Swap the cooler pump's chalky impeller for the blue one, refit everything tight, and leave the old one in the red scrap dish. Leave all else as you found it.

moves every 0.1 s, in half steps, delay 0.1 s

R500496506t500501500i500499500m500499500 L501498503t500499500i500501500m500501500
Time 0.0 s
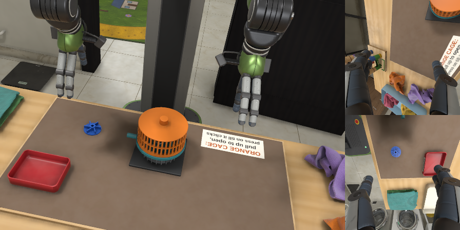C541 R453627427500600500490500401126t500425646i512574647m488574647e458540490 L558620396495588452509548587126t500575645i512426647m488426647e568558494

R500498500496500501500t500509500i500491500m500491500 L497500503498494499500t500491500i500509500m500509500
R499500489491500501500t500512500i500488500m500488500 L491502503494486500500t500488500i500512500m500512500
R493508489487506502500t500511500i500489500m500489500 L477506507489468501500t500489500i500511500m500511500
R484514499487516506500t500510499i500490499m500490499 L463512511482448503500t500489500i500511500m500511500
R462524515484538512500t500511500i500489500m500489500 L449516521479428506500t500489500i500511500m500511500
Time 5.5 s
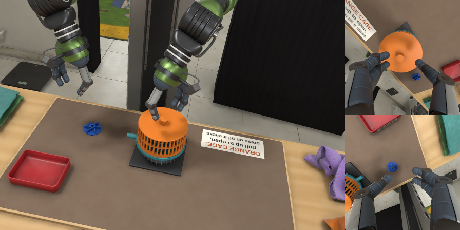C541 R450637430489599508415486551042t500470646i512529646m488529646e458582515 L515635411502600504424504435055t500536646i512465647m488465647e557578497

hold
hold
hold
hold
hold
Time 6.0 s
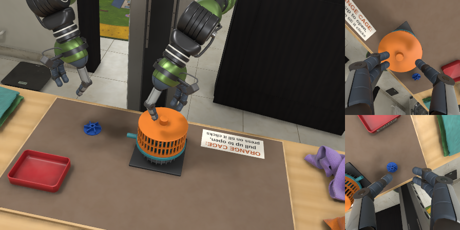C541 R449638429489599508415487551042t500470646i512529646m488529646e458582514 L514636411503600504424505435055t500536646i512465647m488465647e557578497

R504500499 L502522507t500495500i500505500m500505500
R501502496 L496542511497500501500
L496554513t500495500i500505500m500505500
L494550511t500495500i500505500m500505500
L498542506498500499500t500495500i500506500m500506500
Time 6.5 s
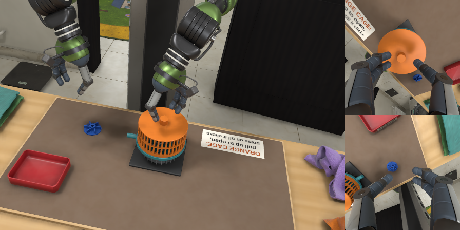C541 R450637430489599508415486551042t500470646i512529646m488529646e458582514 L514641413502600503424504435046t500532646i512469647m488469647e558579499

L500534500t500494500i500506500m500506500
L503524499t500494500i500506500m500506500
L501516496t500494500i500506500m500506500
L501512496t500494500i500506500m500506500
Lt500494500i500506500m500506500
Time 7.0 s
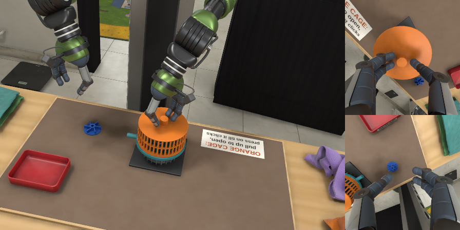C541 R450637430489599508415486551042t500470646i512529646m488529646e458582514 L514647415502600502424503435030t500524646i512477647m488477647e558579500

Lt500494500i500506500m500506500
Lt500494500i500506500m500506500
Lt500499500i500506500m500506500
Li500506499m500501499
Lt500492497i500505498m500506498
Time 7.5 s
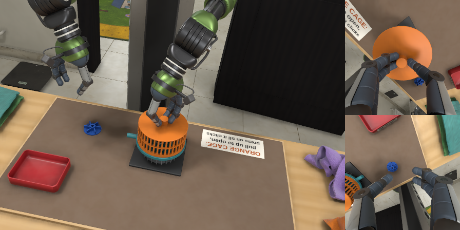C541 R450637430489599508415486551042t500470646i512529646m488529646e458582514 L514647415502600502424503435017t500519646i512485647m488484648e558579499

Lt500479491i500513494m500515494
Lt500469484i500520490m500523490
Lt500468482i500522489m500524488
Li500522489
Lt500470483m500525488
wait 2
L501498496
L501492496
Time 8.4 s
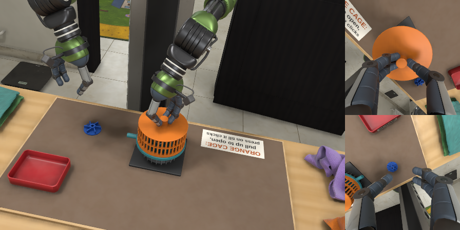C541 R450637430489599508415486551042t500470646i512529646m488529646e458582514 L514647414503600502424503435013t500516645i512487646m488485646e558579499

L501488496
L501484496
L503492499
L501496496
L499500496
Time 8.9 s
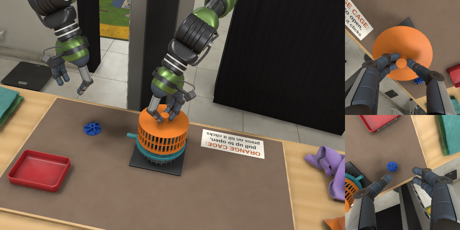C541 R450637430489599508415487551042t500470646i512529646m488529646e458582514 L514644415502600502424503435013t500515645i512487646m488485647e558579500

L499502496
hold
hold
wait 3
L500508494
L501510492
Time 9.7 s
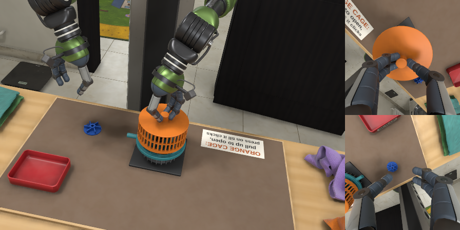C541 R450637430489599508415486551042t500470646i512529646m488529646e458582514 L514644415502600502424503435013t500515645i512487646m488485647e558579500

L501510492
hold
hold
hold
L499492496
L499478496
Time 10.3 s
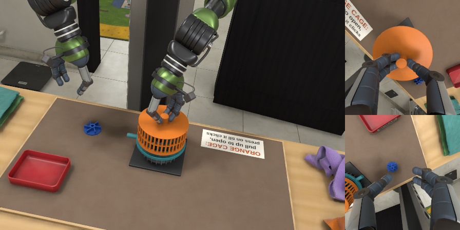C541 R450637430489599508415486551042t500470646i512529646m488529646e458582514 L514645414502600502424503435013t500515645i512487646m488485647e558579499

L501452496
L506434496
L530432485
L559444473
L593466459
